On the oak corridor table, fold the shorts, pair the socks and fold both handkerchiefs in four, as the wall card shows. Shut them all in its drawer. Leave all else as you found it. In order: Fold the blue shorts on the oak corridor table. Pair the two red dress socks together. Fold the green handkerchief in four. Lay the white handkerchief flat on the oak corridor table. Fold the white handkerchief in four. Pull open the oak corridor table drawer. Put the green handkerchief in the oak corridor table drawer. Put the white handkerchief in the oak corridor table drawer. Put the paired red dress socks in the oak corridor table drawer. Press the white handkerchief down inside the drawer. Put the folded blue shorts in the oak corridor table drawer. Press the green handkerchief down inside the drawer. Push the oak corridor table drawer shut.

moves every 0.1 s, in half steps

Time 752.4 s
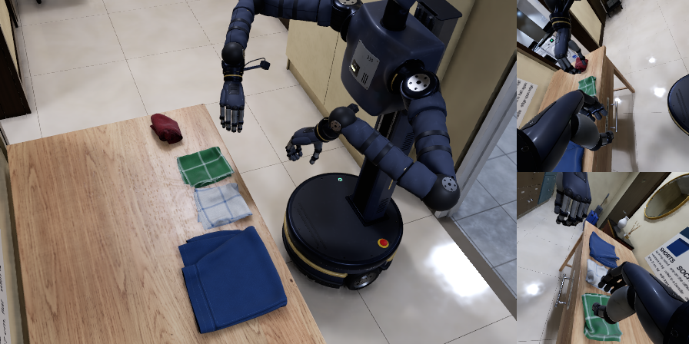C548 R504773547501598479505479402030t515524624i521569626m504570625r488569621l472572609e512728659 L557771512504599490579491440030t515476625i521430625m504431625r488430621l472428609e634738454

B463500501
B477500500
B491500500
hold
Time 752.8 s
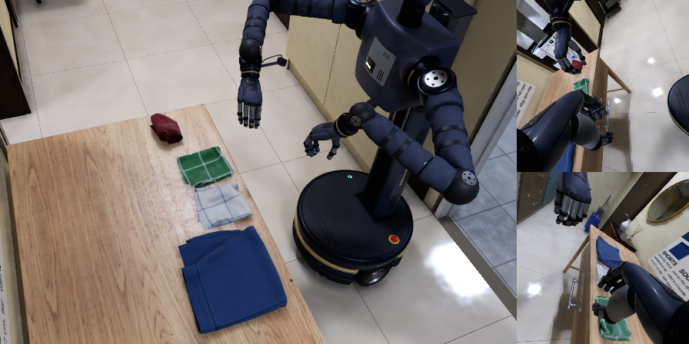C548 R515773551501598479505479402030t515524624i521569626m504570625r488569621l472572609e522728662 L568771516503599490580491440030t515476625i521430625m504431625r488430621l472428609e645738458

R495504497
hold
hold
hold
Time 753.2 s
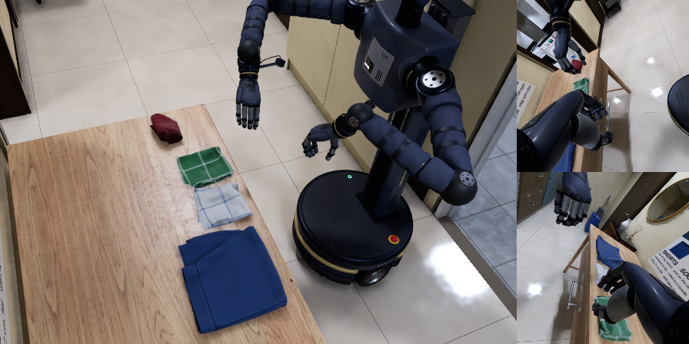C548 R514773551501598479505479402030t515524624i521569626m504570625r488569621l472572609e522728662 L567771516504599490580491440030t515476625i521430625m504431625r488430621l472428609e645738458

hold
L498502499
L495512502502492505500t500503500i500497500m500497500r500497500l500497500
L488524505504484511500
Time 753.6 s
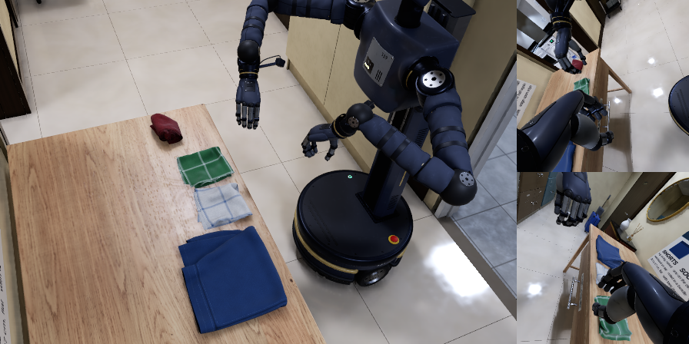C548 R514774551501598479505479402030t515524624i521569626m504570625r488569621l472572609e522728663 L566772516503600491581493442031t515476625i521430625m504430625r488429621l472427609e645739458

L482538505504478515500
L474550503505472518500
L470554503506470521500
L469556505507470521500
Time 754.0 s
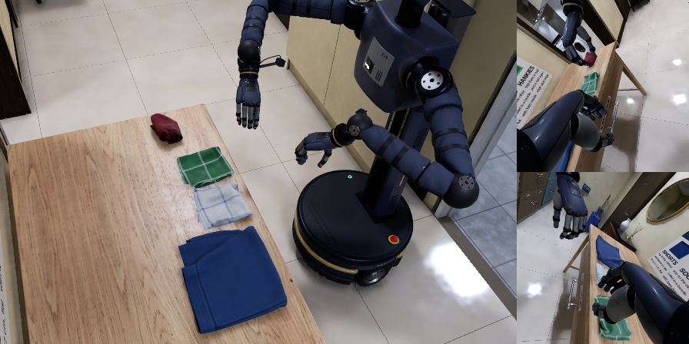C548 R514773551501598479505479402030t515524624i521569626m504570625r488569621l472572609e522728663 L560782517492599494591505458036t515479625i521428625m504428625r488427621l472425609e648743459

L469558505507470521500
L468560502506470521500
L466560501506470521500
L464562500506470521500
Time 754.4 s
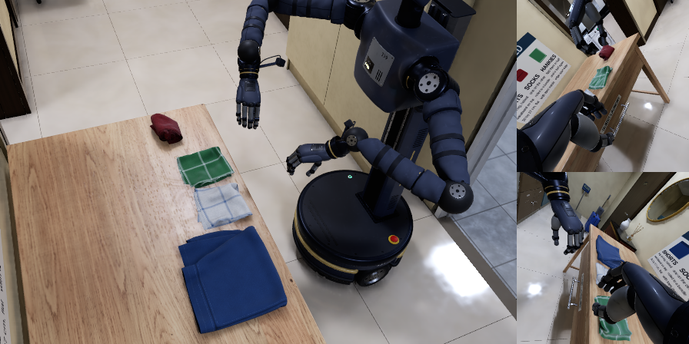C548 R514773551501598479505479402030t515524624i521569626m504570625r488569621l472572609e522728663 L553794518478598496596520480036t515479625i521428625m504428625r488427621l472425609e648753463

L462564501506470521500
L460564500506470521500
L461566499506468521500
L461568499505468522500
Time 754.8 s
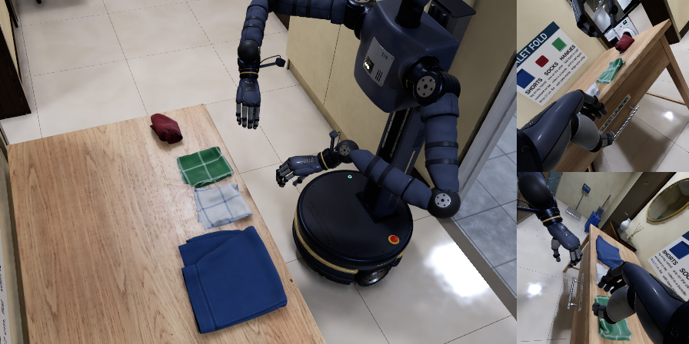C548 R514773551501598479505479402030t515524624i521569626m504570625r488569621l472572609e522728663 L544808518465594494594535502036t515479625i521428625m504428625r488427621l472425609e648770471

L459568498505470522500e498578564
L459570498504472520500e494574566
L456572499500474518500e487570572
L454574498497476516500
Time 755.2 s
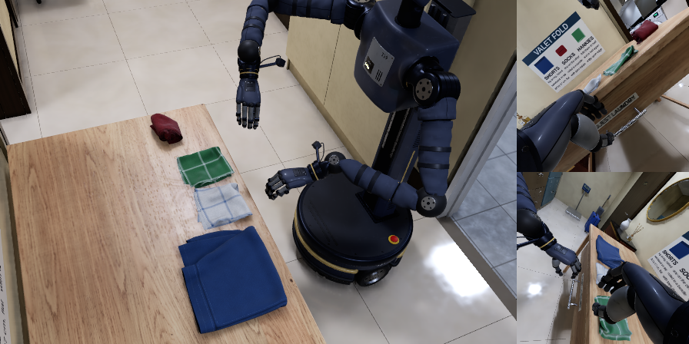C548 R514774551501598479505479402030t515524624i521569626m504570625r488569621l472572609e522728663 L535822517454588488585547522036t515479625i521428625m504428625r488427621l472425609e647786485

L454568493495480515500
L461560494496484513500
L469546496496488509500
L479532498496490507500
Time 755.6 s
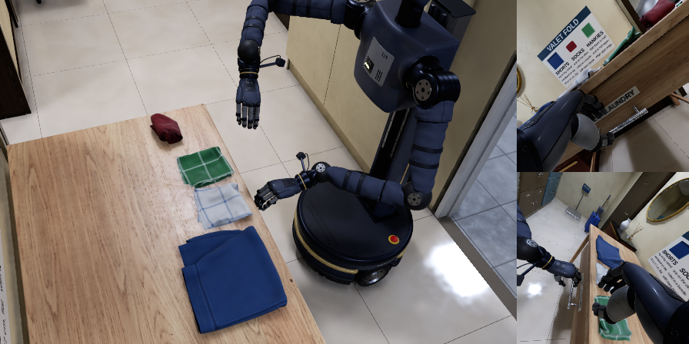C548 R514773551501598479505479402030t515524624i521569626m504570625r488569621l472572609e522728663 L526835516448583480578556530036t515479625i521428625m504428625r488427621l472425609e643795499

L488516497
hold
L500500500
hold
hold
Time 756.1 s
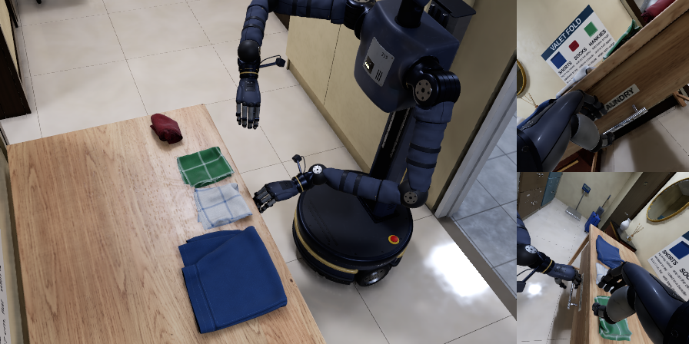C548 R514773551501598479505479402030t515524624i521569626m504570625r488569621l472572609e522728663 L525837516447582478576557531036t515479625i521428625m504428625r488427621l472425609e641797501

L496506500
L492512498
L488518497
L487522496
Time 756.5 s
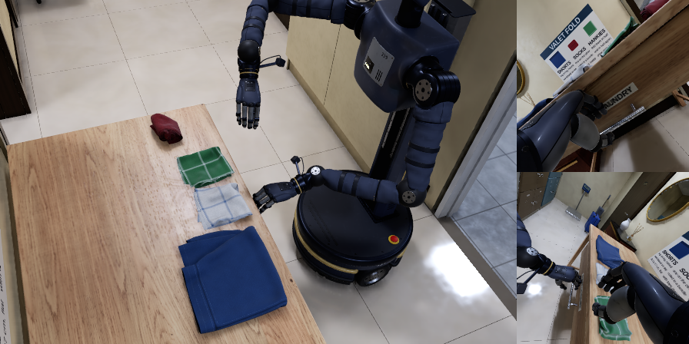C548 R514773551501598479505479402030t515524624i521569626m504570625r488569621l472572609e522728663 L523840515447582478576557531036t515479625i521428625m504428625r488427621l472425609e640797503

L484524497
L484524497e481502506
L486522497e482500505
L489518499
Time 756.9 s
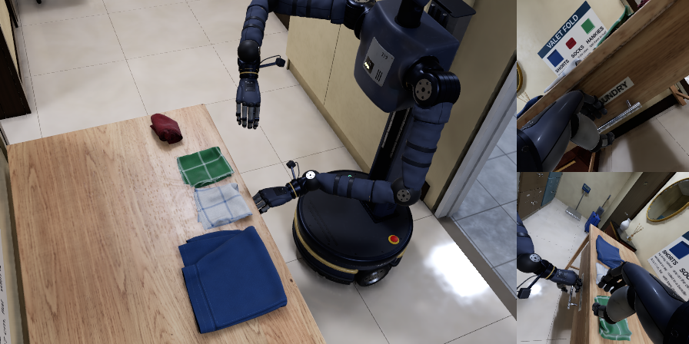C548 R514773551501598479505479402030t515524624i521569626m504570625r488569621l472572609e522728663 L520845515447582478576557531036t515479625i521428625m504428625r488427621l472425609e636798504

L492514498
L495510497
L496504498
hold
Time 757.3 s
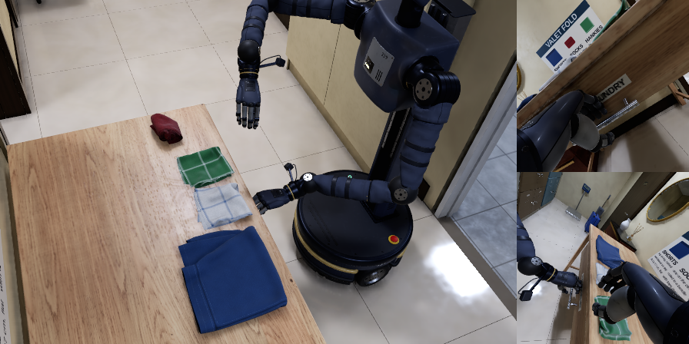C548 R514773551501598479505479402030t515524624i521569626m504570625r488569621l472572609e522728663 L518847514447582478576557531036t515479625i521428625m504428625r488427621l472425609e635798506

L499500502
hold
Lt500494500i500504500m500503501r500504500l500504500
Lt500493500i500505500m500504500l500505500
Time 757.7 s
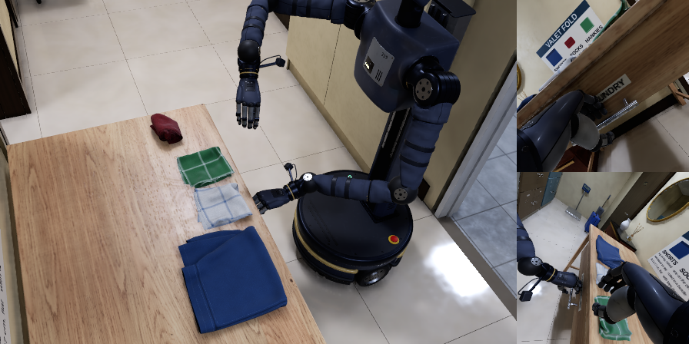C548 R514773551501598479505479402030t515524624i521569626m504570625r488569621l472572609e522728663 L518847515447582478576557531032t515476625i521430625m504430626r488429621l472427609e635798506

Lt500493500i500505500m500505500r500504500l500505500
Lt500494500i500505500m500506500r500504500l500505500
Lt500495500i500505500m500505500r500504500l500505500
Lt500495500i500505500m500505500r500504500l500505500
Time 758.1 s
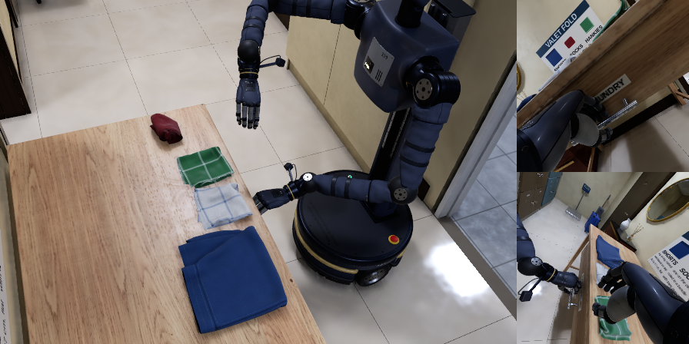C548 R514773551501598479505479402030t515524624i521569626m504570625r488569621l472572609e522728663 L518847515447582478576557531017t515469625i521436626m504436625r488434621l472434609e635798506

Lt500495500i500505500m500506500r500504500l500505500
L501500498t500495500i500505500m500505500r500504500l500505500
Lt500494500i500506500m500506500r500504500l500505500
Lt500499500i500506500m500506500r500504500l500505500
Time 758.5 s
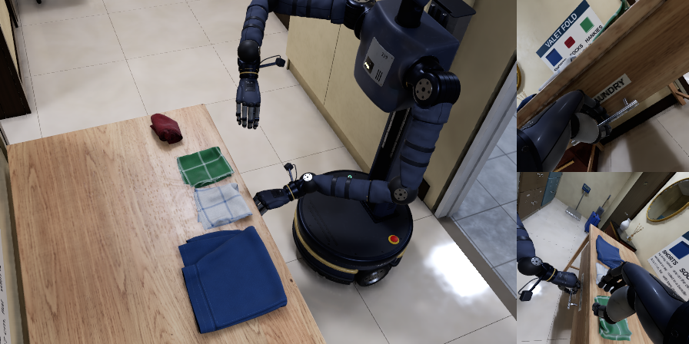C548 R514773551501598479505479402030t515524624i521569626m504570625r488569621l472572609e522728663 L518847514447582478576557531006t515464625i521442626m504443626r488439621l472440609e635798506

Lt500500499i500506500m500506500r500504500l501505500
Li500506499m500501499r500505500l501505500
Lt500489497i500504498m500502498r500510500l500506500
Lt502477492i499508496m500504497l500505500
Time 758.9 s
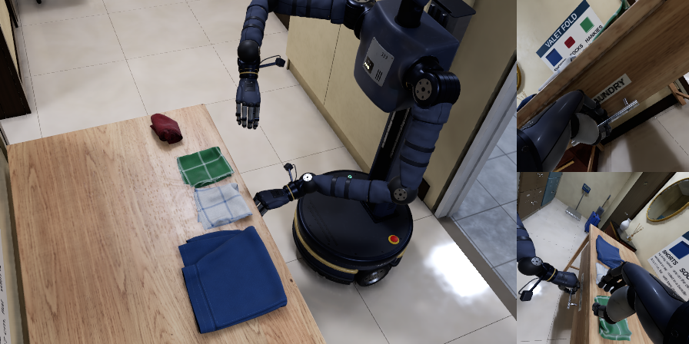C548 R514774551501598479505479402030t515524624i521569626m504570625r488569621l472572609e522728663 L518847514447582478576557531003t515464625i521446625m504445625r487445623l472446609e635798506

Lt503467485i498514493m501508496r501504498
Lt504466484i498515493m501509496r501508496l501503499
Lt504468484
Lt504469485r501507497
Lr502507497l502504499
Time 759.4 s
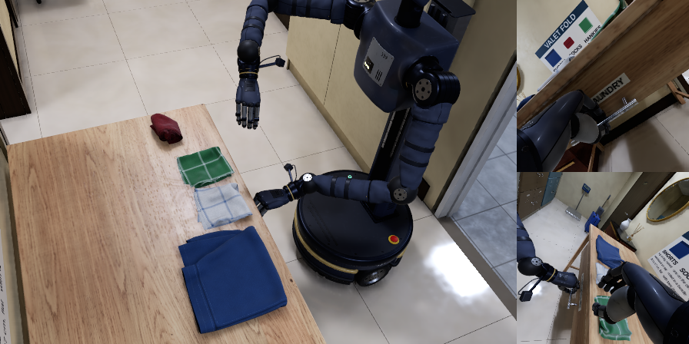C548 R514774551501598479505479402030t515524624i521569626m504570625r488569621l472572609e522728663 L518847514447582478576557530000t515461624i518446625m505447625r487445622l472447610e635798506

Lm500507496r502508497
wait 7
Lt503469485m500506497r501508496
hold
hold
L509496504
L519496507
R503498499 L530496512
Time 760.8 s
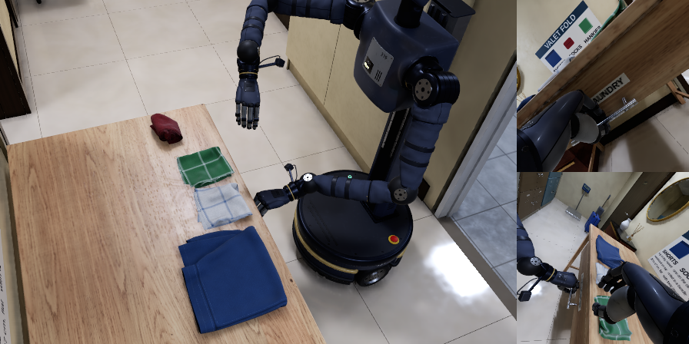C548 R513774551501598479505479402030t515524624i521569626m504570625r488569621l472572609e522728663 L519847515447582477576557530000t515461624i518446625m504446625r487445623l472446610e636798506

L537496516
L541496516t503470486i502516493r502510495
L541496516
L539498517
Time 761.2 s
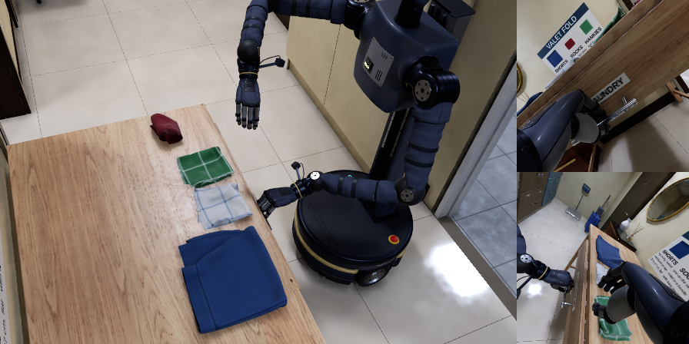C548 R514774551501598479505479402030t515524624i521569626m504570625r488569621l472572609e522728662 L526847517447582477576557530000t515461624i520446625m504446625r488445623l472446610e641799506

L539498517i500514494r501509495l500505498
L539498517e529500496
L539498517e527498495
R501498503 L539498517t502471486i498513495
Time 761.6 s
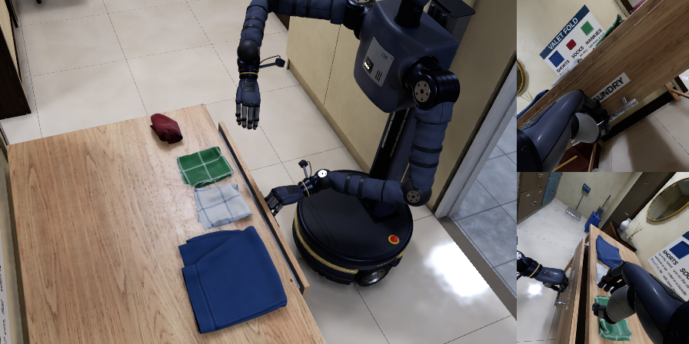C548 R514774551501598479505479402030t515524624i521569626m504570625r488569621l472572609e522728662 L532848520447582477576557530000t515461624i522446625m504446625r487444622l472446610e647798505

L540498517
L540498517
R504498500 L539498517
L535498515
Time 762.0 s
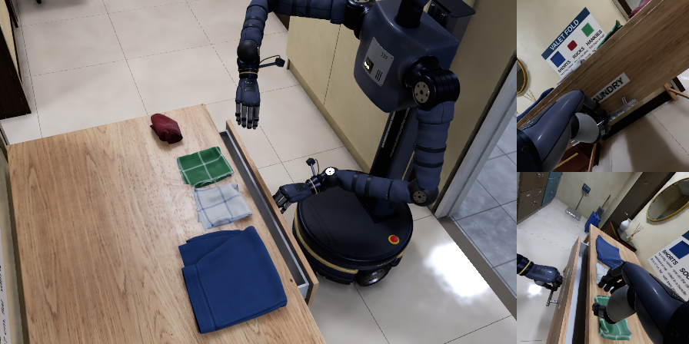C548 R514774551501598479505479402030t515524624i521569626m504570625r488569621l472572609e522728663 L539848523447582478576557530000t515461624i521446625m504446625r487444622l472446610e652798505

L531498513i499514493m501506497l502505498
L526500510
L521500508
L515498505
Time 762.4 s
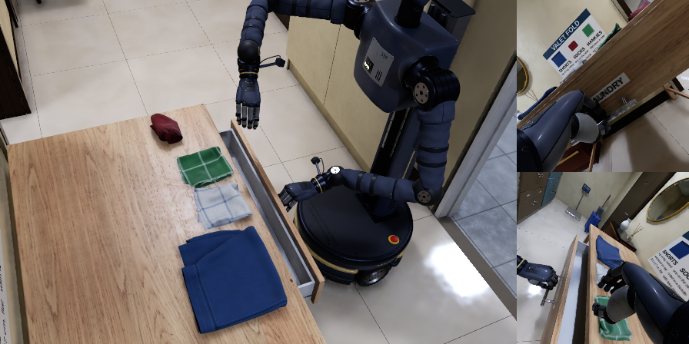C548 R514773551501598479505479402030t515524624i521569626m504570625r488569621l472572609e522728663 L543848525447582477576557530000t515460624i520446625m505446625r487444622l472446610e655798506

hold
Lt502472487m500506497
hold
L507498504 B499500501
B491500501
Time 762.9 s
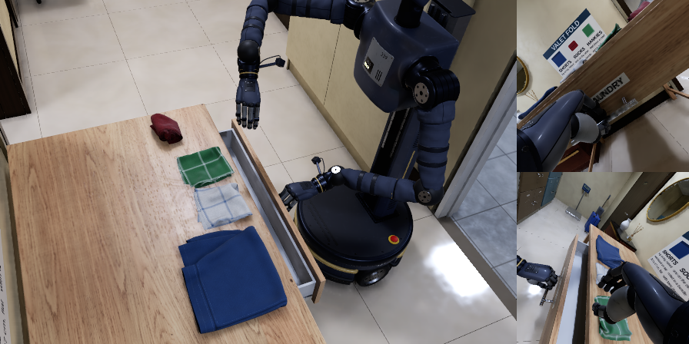C548 R514774551501598479505479402030t515524624i521569626m504570625r488569621l472572609e522728663 L544848525447582477576557530000t515460624i520446625m504446625r487444622l472446610e656798506

R502498501 B478500500
L512498503 B463500500
Lt502474488i500515494r502511494 B451500500
B444500500
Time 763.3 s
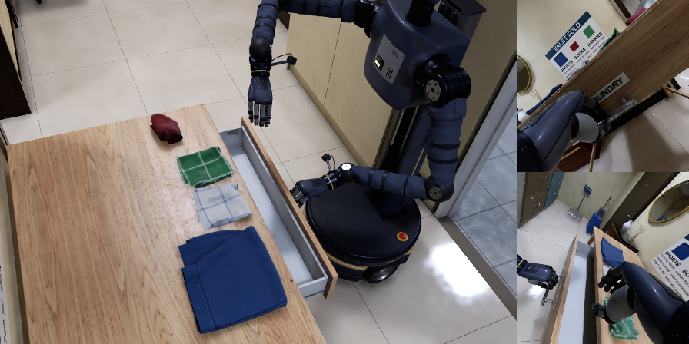C548 R526774556502598479505479402030t515524624i521569626m504570625r488569621l472572609e535728668 L556848530447582477576557530000t515460624i520445625m504446625r487444622l472445610e669798511

B442500500
B445500500
B454500500
B467500500
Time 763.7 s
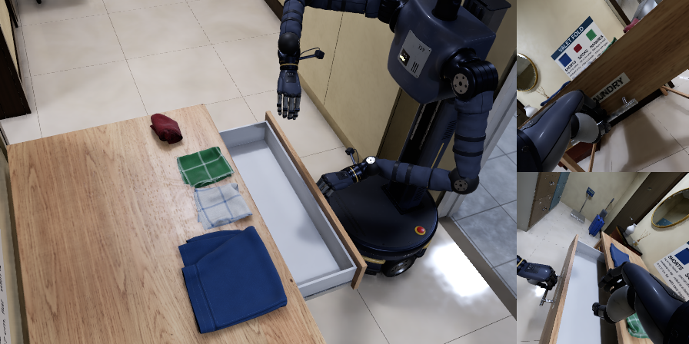C548 R548773565501598479505479402030t515524624i521569626m504570625r488569621l472572609e556728677 L578848539447582477576557530000t515460624i521446625m504446625r488444622l472446610e690798520

B482500500
Li499513494r501510495l503506498
hold
hold
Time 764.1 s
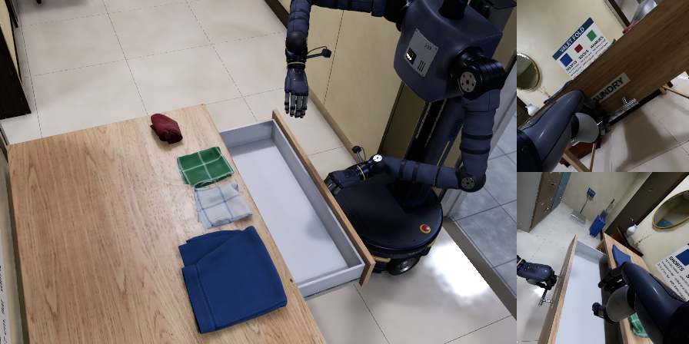C548 R552773567501598479505479402030t515524624i521569626m504570625r488569621l472572609e561728679 L583848541447582477576557530000t515461624i520447625m504447625r488445621l472446609e695798522

Li500512495m500504498
hold
hold
L502500501500500500500i498510496l502505498
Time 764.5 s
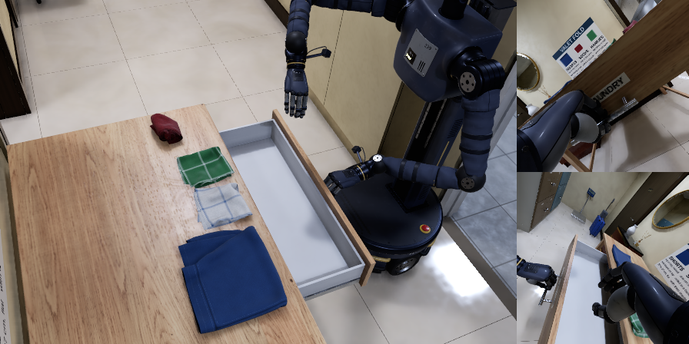C548 R552773567501598479505479402030t515524624i521569626m504570625r488569621l472572609e560728679 L583848541447582477576557530000t515461624i522447625m504447625r488445621l472446609e694798522

L505500503
L513500506
L519498507i499512495r501509495
L522498509i499513495l503505498
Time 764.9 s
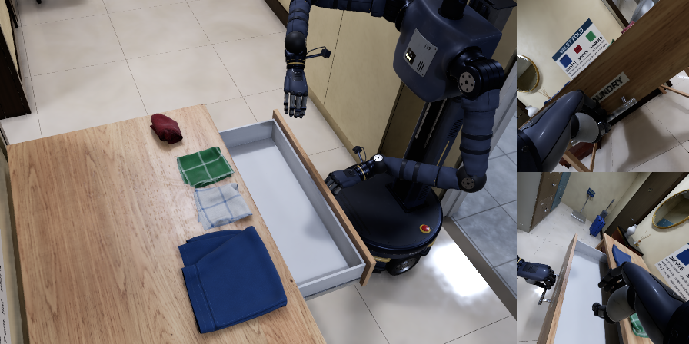C548 R552774567501598479505479402030t515524624i521569626m504570625r488569621l472572609e560728679 L584848541448582477577557529000t515460624i521446625m504447625r488444622l472446609e695798521

L522498511
L522498511
L522498511
L522498509
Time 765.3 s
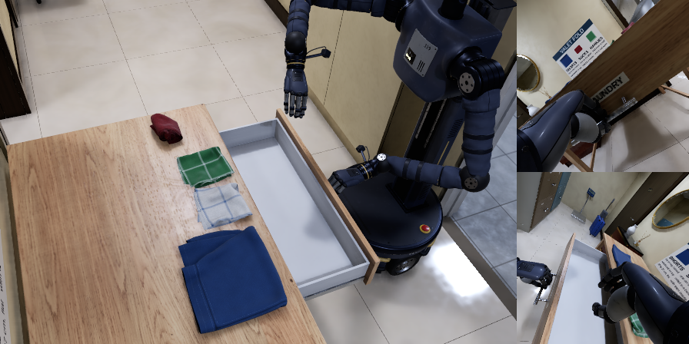C548 R552774567501598479505479402030t515524624i521569626m504570625r488569621l472572609e560728679 L587848543448582477577557529000t515460624i521446625m504447625r488444621l472446609e698797522

hold
hold
hold
L513498506
